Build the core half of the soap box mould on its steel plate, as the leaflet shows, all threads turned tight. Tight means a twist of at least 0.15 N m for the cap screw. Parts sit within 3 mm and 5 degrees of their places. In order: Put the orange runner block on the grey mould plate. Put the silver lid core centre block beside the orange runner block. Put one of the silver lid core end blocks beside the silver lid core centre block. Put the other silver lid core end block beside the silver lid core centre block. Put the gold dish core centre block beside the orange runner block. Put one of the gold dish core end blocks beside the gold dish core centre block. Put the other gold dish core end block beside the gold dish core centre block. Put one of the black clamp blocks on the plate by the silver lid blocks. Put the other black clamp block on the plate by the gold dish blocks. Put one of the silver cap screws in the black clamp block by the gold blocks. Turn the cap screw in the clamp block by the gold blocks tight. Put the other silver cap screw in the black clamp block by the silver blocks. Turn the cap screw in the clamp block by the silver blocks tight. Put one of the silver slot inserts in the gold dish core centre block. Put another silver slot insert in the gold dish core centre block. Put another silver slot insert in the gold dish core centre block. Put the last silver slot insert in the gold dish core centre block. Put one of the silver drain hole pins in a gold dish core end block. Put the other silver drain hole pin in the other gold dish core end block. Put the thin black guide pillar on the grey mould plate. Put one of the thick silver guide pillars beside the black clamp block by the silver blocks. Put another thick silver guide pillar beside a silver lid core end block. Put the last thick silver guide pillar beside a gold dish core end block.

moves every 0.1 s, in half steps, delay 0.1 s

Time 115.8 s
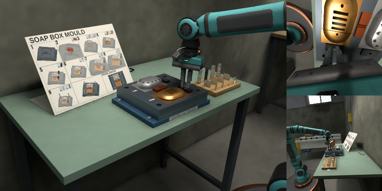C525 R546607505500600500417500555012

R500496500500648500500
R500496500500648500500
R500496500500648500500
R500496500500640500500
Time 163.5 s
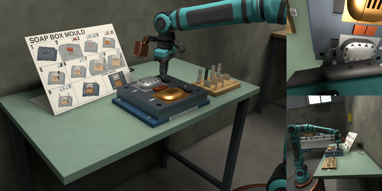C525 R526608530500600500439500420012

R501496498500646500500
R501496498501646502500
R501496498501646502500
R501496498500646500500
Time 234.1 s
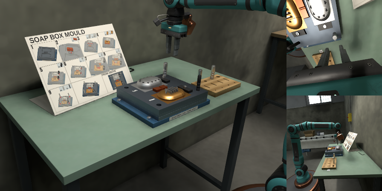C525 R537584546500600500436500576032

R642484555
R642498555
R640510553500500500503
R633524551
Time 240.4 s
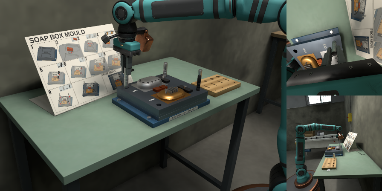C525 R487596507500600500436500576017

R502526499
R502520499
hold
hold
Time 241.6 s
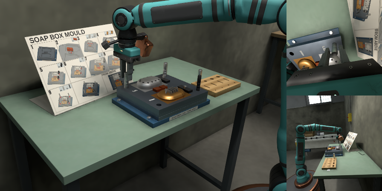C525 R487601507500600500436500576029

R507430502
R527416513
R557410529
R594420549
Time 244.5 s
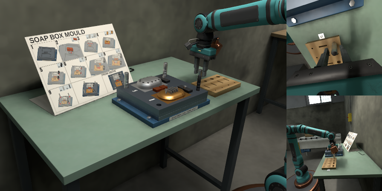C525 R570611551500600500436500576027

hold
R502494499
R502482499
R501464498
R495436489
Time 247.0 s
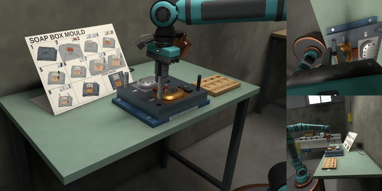C525 R518591472500600500435500576017

hold
hold
hold
hold
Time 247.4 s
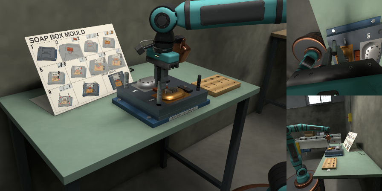C525 R518594471500600500436500576017

R500500500
R500502500
R500508500499500498500
R502512499
R502520499
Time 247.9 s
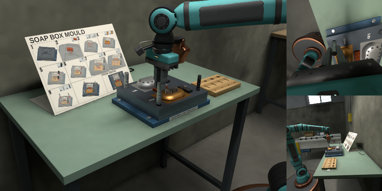C525 R518595471500600500436500576017

R504526499
R504528499
R502524499
R502514499
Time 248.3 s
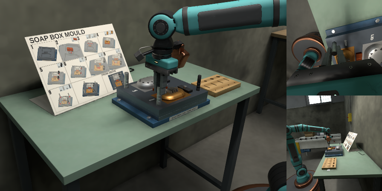C525 R518600471501600500436501576017

hold
hold
R502502499500500500512
hold
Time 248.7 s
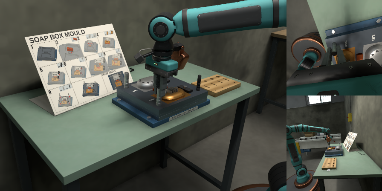C525 R518601471501600500436500576018

R502500499
hold
R504494499
R502482499
R502462499501500502515
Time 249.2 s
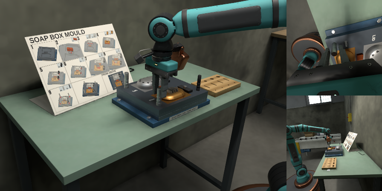C525 R518601471501600500436501576029

R502430499
R502400499500500500540
R502376499500500500535
R502364499500500500536
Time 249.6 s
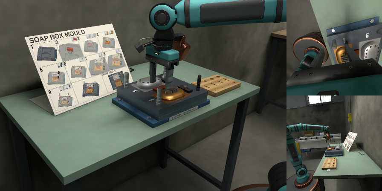C525 R518590471500600500436500576076

R502370499
R504384499500500500510
R502412499
R502438499
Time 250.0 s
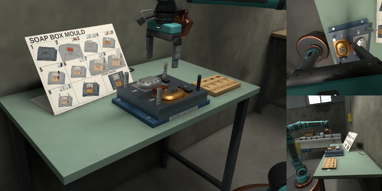C525 R518569471500600500436500576110

R502464499
hold
hold
hold
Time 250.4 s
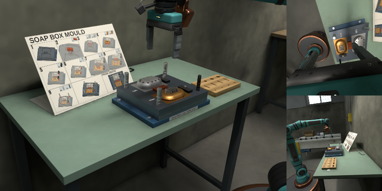C525 R518563471500600500436500576110

hold
hold
hold
R504498501
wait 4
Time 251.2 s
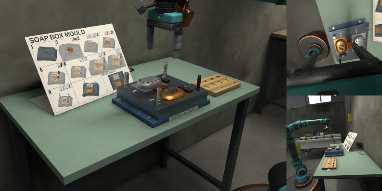C525 R518563471500600500436500576110

hold
hold
hold
hold
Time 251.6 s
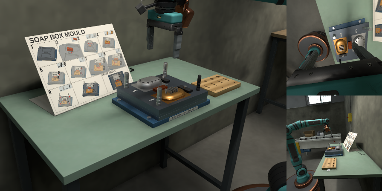C525 R518563471500600500436500576110

hold
hold
hold
hold
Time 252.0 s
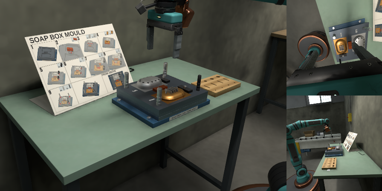C525 R518563471500600500436500576110

done
